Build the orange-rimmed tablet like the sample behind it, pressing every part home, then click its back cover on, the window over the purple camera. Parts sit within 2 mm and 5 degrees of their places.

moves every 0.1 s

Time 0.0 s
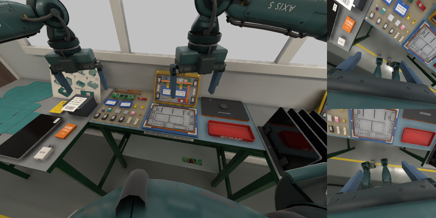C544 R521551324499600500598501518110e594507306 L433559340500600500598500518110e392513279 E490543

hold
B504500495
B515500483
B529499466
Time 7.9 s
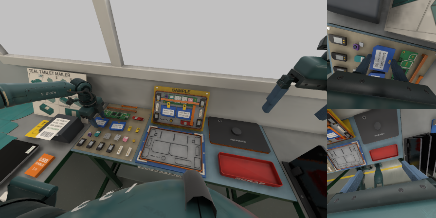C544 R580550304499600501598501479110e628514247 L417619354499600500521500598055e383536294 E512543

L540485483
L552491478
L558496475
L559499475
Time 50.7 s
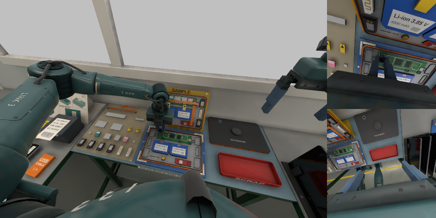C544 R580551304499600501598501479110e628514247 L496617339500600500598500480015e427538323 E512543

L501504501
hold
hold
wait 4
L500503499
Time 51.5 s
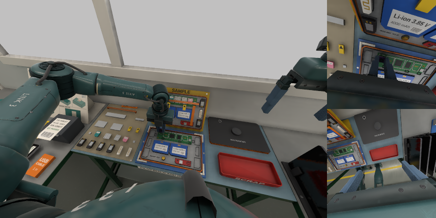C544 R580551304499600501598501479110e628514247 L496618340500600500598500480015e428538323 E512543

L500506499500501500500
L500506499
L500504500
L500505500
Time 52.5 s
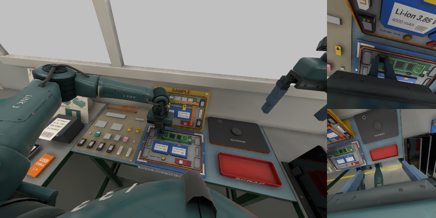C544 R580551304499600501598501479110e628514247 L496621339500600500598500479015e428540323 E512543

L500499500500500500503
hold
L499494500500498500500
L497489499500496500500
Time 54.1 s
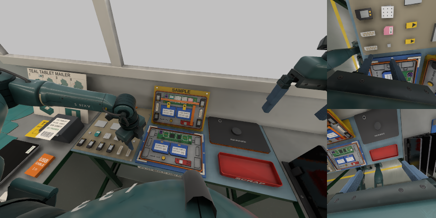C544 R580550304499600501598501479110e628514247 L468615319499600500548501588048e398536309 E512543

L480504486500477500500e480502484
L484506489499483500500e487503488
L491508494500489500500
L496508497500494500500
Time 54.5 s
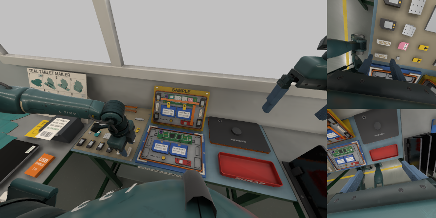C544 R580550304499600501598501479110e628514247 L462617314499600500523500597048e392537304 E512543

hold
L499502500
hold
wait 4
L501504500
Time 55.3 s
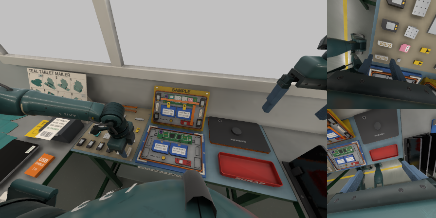C544 R580550304499600501598501479110e627514247 L461618314499600500521501598048e392538304 E512543

L501508499
L501510499
L500508500
L500505500
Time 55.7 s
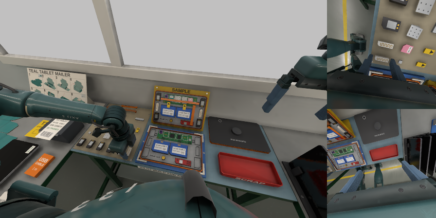C544 R580550304499600501598501479110e627514247 L461621314499600500521501598048e393539305 E512543

hold
hold
L500500500500500500488
hold
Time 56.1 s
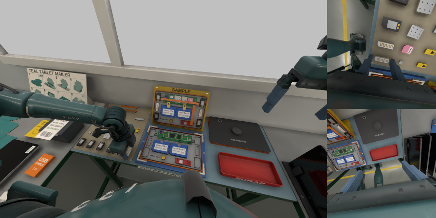C544 R580550304499600501598501479110e627514247 L461622314499600500521501598045e393540305 E512543

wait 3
L500500500500500500496
hold
hold
L500496500
L501491501
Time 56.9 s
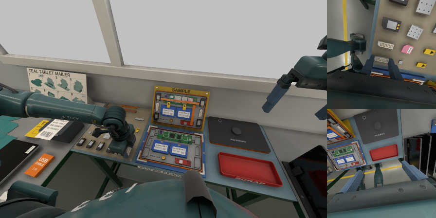C544 R580550304499600501598501479110e627514247 L461621314499600500521501598039e393539304 E512543

L507485504
L515483508
L526487514
L534492520
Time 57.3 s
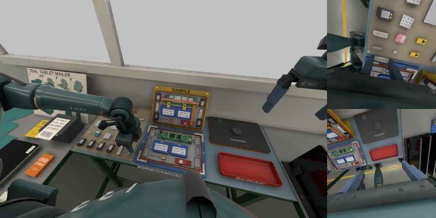C544 R580550304499600501598501479110e628514247 L469615318499600499521501598039e397537308 E512543

L536497521
L533501519
L525504514
L517506509
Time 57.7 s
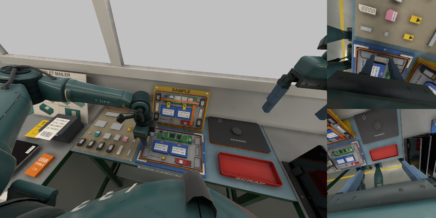C544 R580550304499600501598501479110e627514247 L481615325499600499521501598039e411538317 E512543

L509507505e511501505
L503506502
L500504501
hold
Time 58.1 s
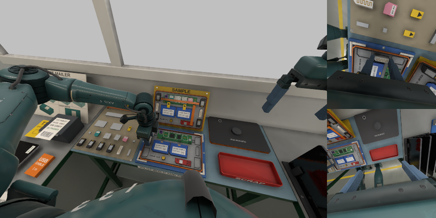C544 R580550304499600501598501479110e628514247 L483618327499600500521501598039e413539318 E512543

hold
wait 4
L500503500
L500505499
L500506499
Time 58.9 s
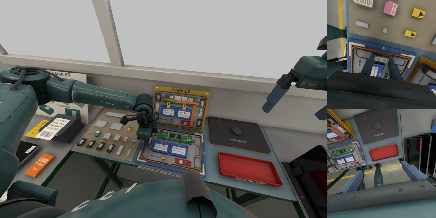C544 R580550304499600501598501479110e627514247 L483619326499600500521501598039e413539318 E512543

L500504500
L500505500
L500505500
L500504500
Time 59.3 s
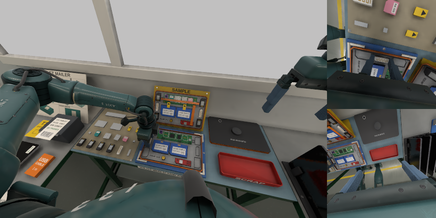C544 R580550304499600501598501479110e627514247 L483621326499600500521501598039e414540318 E512543

hold
hold
L500501500
L500500500500500500510
L500499500500500500503
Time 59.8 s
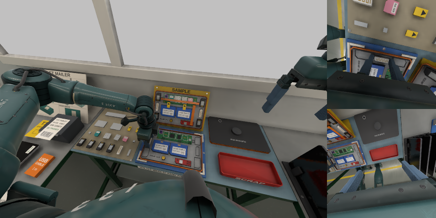C544 R580550304499600501598501479110e627514247 L483621326499600500521501598045e414540318 E512543

hold
L499494500
L496489499
L486486497
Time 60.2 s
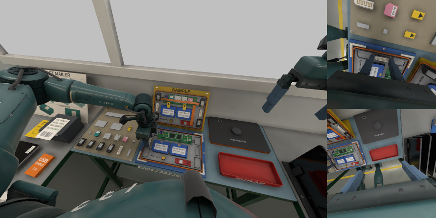C544 R580550304499600501598501479110e627514247 L482618326499600500521501598042e413539318 E512543

L474487496500500500506
L461491493
L452495491
L447498491
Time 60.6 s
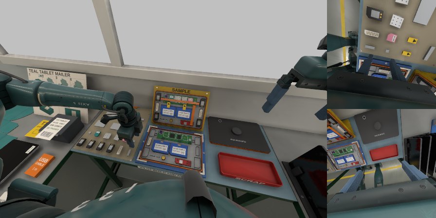C544 R580550304499600501598501479110e627514247 L467614323499600500521500598048e398537309 E512543

L447500491e457495461
L452502491
L458503493
L466505494
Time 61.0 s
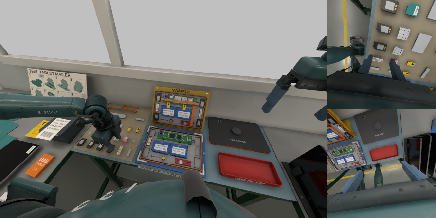C544 R580551304499600501598501479110e628514247 L445615319500600500521500598048e382536293 E512543

L476505496
L486506498
L493507499
hold
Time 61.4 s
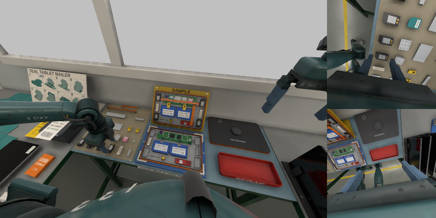C544 R580551304499600501598501479110e628514247 L440618318499600499521501598048e378537286 E512543

hold
hold
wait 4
L500505500
L500509500
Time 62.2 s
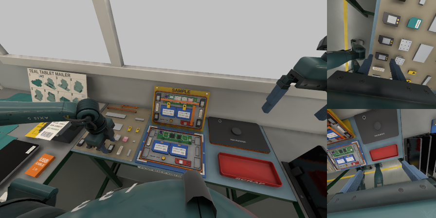C544 R580550304499600501598501479110e628514247 L440619318499600499521501598048e378537287 E512543

L500510500
L500507500
L500505500500499500500
hold
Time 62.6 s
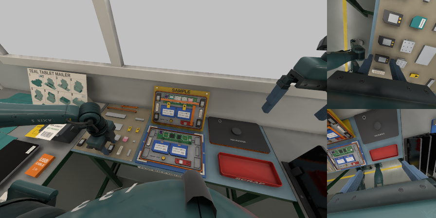C544 R580550304499600501598501479110e628514247 L440622318499600499521501598048e379538288 E512543

hold
hold
L500500500500500500488
hold
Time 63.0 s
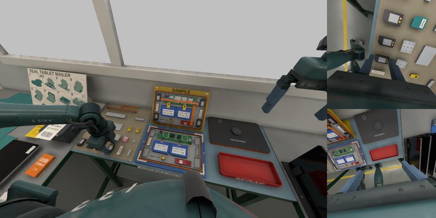C544 R580550304499600501598501479110e628514247 L440622318499600499520501598040e379538288 E512543

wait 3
L500500500500500500496
hold
hold
L500496500
L502491500
L510486499
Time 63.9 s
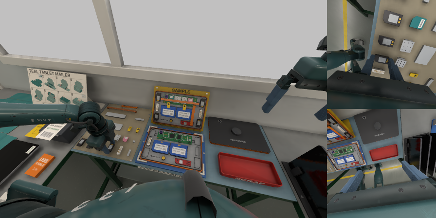C544 R580550304499600501598501479110e628514247 L440620318499600499520501598039e379538287 E512543

L521484497
L536486495
L547491494e529495539
L553496493
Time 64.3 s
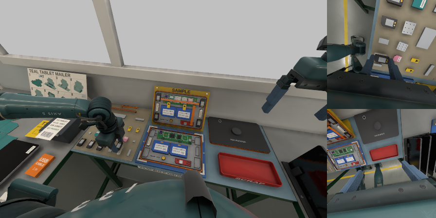C544 R580550304499600501598501479110e628514247 L451615317499600500520501598039e386537298 E512543

L552499494
L548502494
L542503494
L532504496
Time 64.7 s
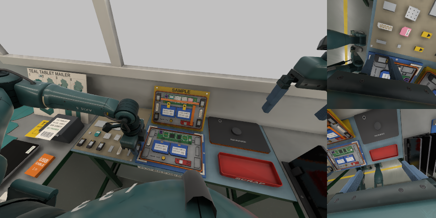C544 R580550304499600501598501479110e627514247 L472615315498600499520501598039e403538313 E512543

L522506498
L512507499
L505506499
L501503500
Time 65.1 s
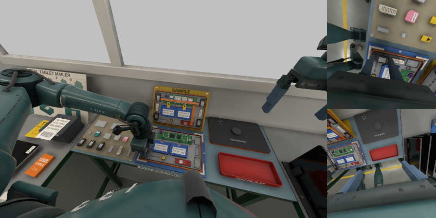C544 R580550304499600501598501479110e627514247 L480618314499600499520501598039e410540316 E512543

hold
hold
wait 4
L500503500500501500500
L500506500
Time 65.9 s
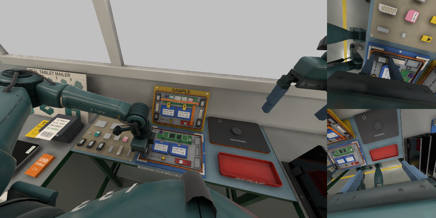C544 R580550304499600501598501479110e628514247 L480618314499600500520501598039e410540316 E512543

L500506500
L500504500
L500503500
L500503500
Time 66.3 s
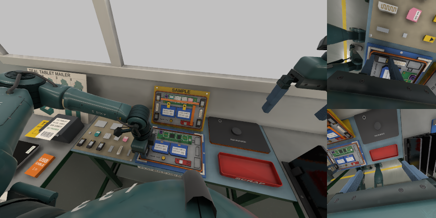C544 R580550304499600501598501479110e628514247 L480620314499600499521501598039e410542316 E512543

hold
L500502500
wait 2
L500501500
L500500500500500500510
L500500500500500500503
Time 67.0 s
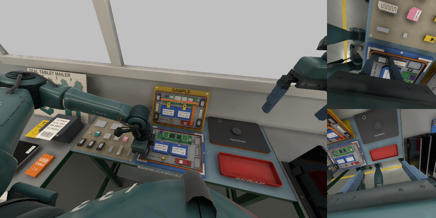C544 R580550304499600501598501479110e628514247 L480620314499600499521501598039e410542316 E512543

L500499500
L500498500
L500496500
hold
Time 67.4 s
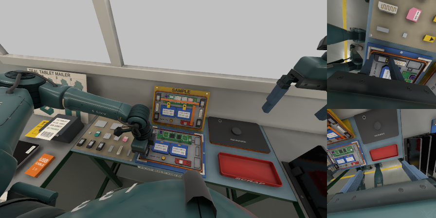C544 R580550304499600501598501479110e628514247 L480620314499600499521501598042e410541316 E512543

hold
hold
L500500500501500500476
hold
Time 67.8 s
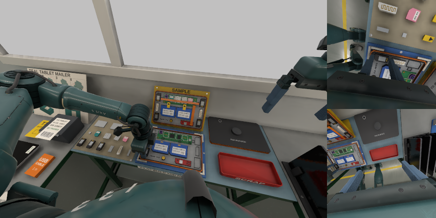C544 R580550304499600501598501479110e628514247 L480619314499600500521501598037e410541316 E512543

L500500500500500500500
hold
hold
hold
L500501500
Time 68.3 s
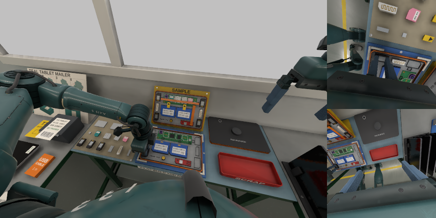C544 R580550304499600501598501479110e628514247 L480619314499600500521501598018e410541316 E512543

L500503500
L500504500
L500504500
L500503500e502498501
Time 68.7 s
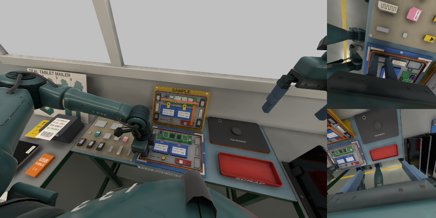C544 R580550304499600501598501479110e628514247 L480620314499600500521500598018e410542316 E512543

hold
hold
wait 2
L500501500
L499498500
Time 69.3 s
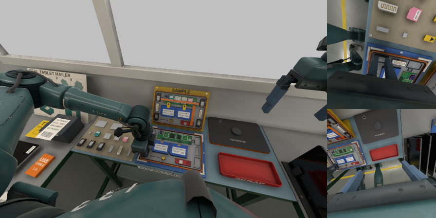C544 R580551304499600501598501479110e628514247 L480620314499600500521501598018e410541316 E512543

L499493500
L497488500
L487486502
L474488504500500500530
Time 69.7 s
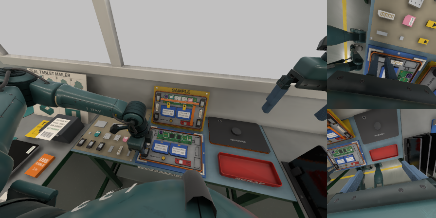C544 R580551304499600501598501479110e627514247 L476616314499600500521500598018e407539315 E512543

L461491506
L452495507
L449498507
L449500507
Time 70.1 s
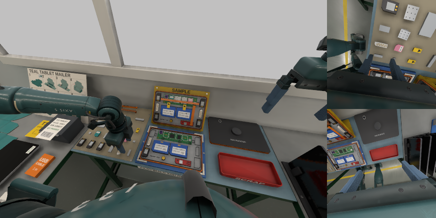C544 R580551304499600501598501479110e628514247 L459614317500600500521500598048e390537302 E512543

L449500507
L449501508
L453502507
L458504506
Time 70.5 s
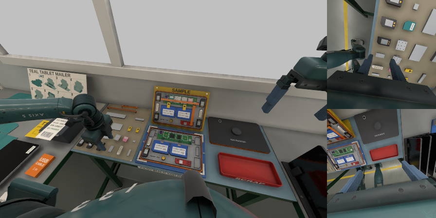C544 R580551304499600501598501479110e628514247 L437614320500600500521500598048e377537285 E512543

L467506505
L477507504
L488508502
L495508501
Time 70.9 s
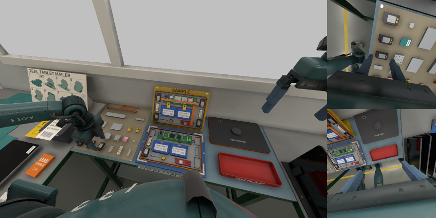C544 R580551304499600501598501479110e628514247 L428617321500600499521501598048e374537277 E512543

hold
L500502500
hold
hold
L500500500
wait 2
L500504500
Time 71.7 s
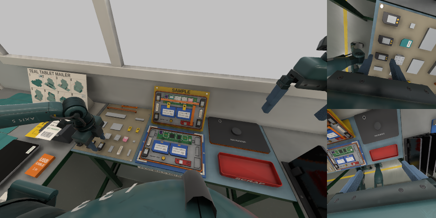C544 R580551304499600501598501479110e628514247 L428618321499600500521501598048e374538278 E512543

L500508500
L500509499
L500507500
L500505500
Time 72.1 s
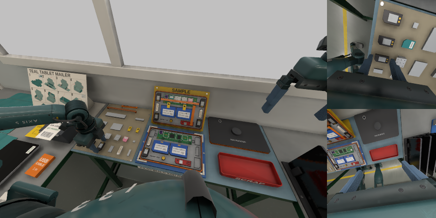C544 R580551304499600501598501479110e628514247 L428622321499600500521501598048e374538279 E512543

L500503500
hold
hold
L500500500500500500488
hold
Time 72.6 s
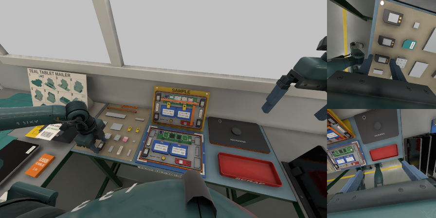C544 R580551304499600501598501479110e628514247 L428622321499600500521501598044e374538279 E512543

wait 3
L500500500500500500496
hold
hold
L500496500500499500500
L501491501500497500500
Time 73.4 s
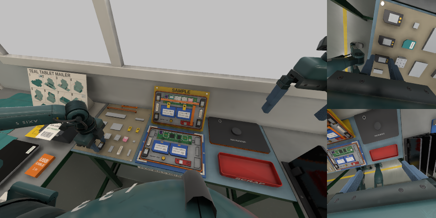C544 R580551304499600501598501479110e628514247 L428621321499600500520501598039e374538279 E512543

L506487502500489500500
L513486504500480500500e504495511
L521487507500470500500e508494519
L526491508500464500500
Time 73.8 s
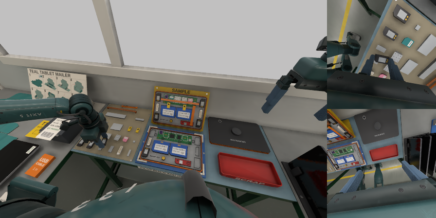C544 R580551304499600501598501479110e628514247 L434616323499600499487500599039e376537282 E512543

L527495508500461500500
L527497508500461500500
L525498508500460500500
L524499507501460500500
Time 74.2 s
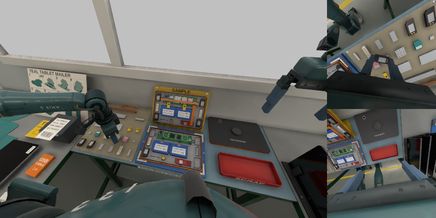C544 R580551304499600501598501479110e628514247 L444615326499600499441500581039e382537293 E512543

L524499507501460500500e515500520
L523500507501461499500e517497520
L522500507500460499500e517499518
L522500507500460500500
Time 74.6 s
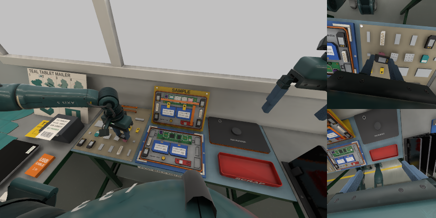C544 R580550304499600501598501479110e628514247 L455614330499600499404500528039e389536301 E512543

L522500507500460500500
L522500507501460500500
L522500506501460499500
L523500507500461499500
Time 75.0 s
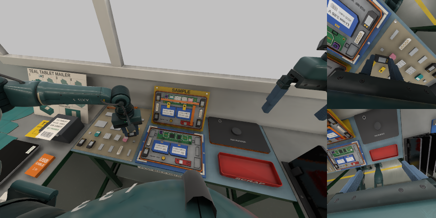C544 R580550304499600501598501479110e628514247 L463614332499600500402499478039e396538307 E512543

L524500507500461500500e521500516
L525500508500460500500
L525500508500460500500
L526502508500461499500
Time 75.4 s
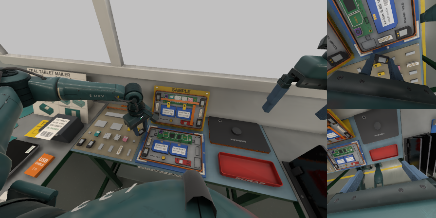C544 R580550304499600501598501479110e627514247 L475614336499600499435499424039e405539314 E512543

L526502508500464499500
L525503507500468500500
L521504506500475500500
L515505504501482500500
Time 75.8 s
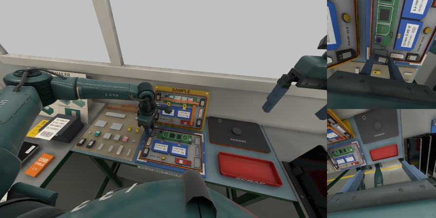C544 R580550304499600501598501479110e627514247 L484616339499600500472500404039e415541318 E512543

L508505503501490499500
L503505501500496500500
L501503500500498500500
L500501500
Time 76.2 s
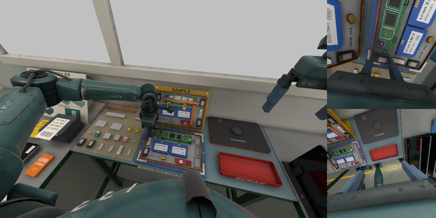C544 R580550304499600501598501479110e627514247 L486617339500600500479500402039e417543319 E512543

hold
hold
L500500500
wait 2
L500504500499500500500
L500507500499500499500
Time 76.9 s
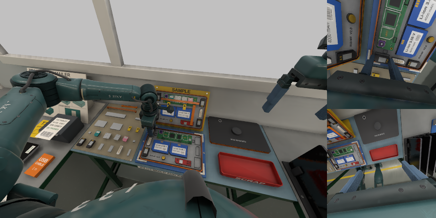C544 R580550304499600501598501479110e627514247 L486618339500600500479500402039e417543319 E512543

L499507499
L499504500
L500503500
L500503500
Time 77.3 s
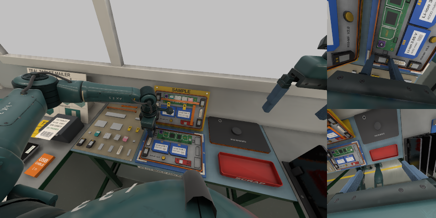C544 R580550304499600501598501479110e627514247 L485620339501600499479500402039e417544319 E512543

hold
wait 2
L500501500
L500500500499500500510
L500500500499500500503
